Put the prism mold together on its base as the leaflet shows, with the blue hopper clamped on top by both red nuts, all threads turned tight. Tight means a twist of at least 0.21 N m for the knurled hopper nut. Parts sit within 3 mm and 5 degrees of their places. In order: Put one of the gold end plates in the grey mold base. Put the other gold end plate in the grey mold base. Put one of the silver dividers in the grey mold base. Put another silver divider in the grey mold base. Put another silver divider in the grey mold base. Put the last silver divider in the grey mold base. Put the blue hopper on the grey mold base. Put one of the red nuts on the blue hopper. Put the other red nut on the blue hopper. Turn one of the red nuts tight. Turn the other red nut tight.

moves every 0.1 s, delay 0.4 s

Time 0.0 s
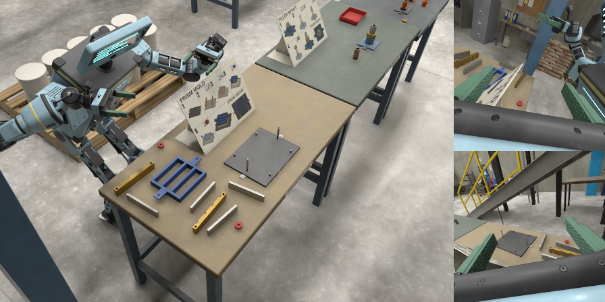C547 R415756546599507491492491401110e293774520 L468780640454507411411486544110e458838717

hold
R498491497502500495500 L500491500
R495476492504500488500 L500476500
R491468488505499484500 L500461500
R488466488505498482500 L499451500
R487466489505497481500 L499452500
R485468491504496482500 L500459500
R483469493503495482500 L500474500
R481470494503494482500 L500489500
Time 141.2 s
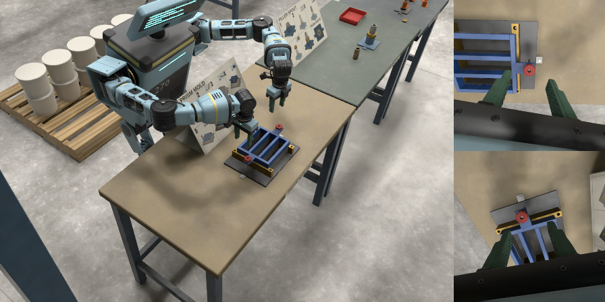C547 R522812556500600499424501565056e447755532 L561811608499600499575501566056e546755684

hold
hold
hold
hold
hold
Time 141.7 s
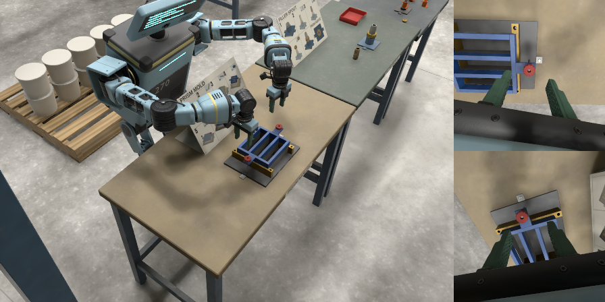C547 R522812556500600499424501565056e447755532 L561811608499600499575501566056e546755684

done
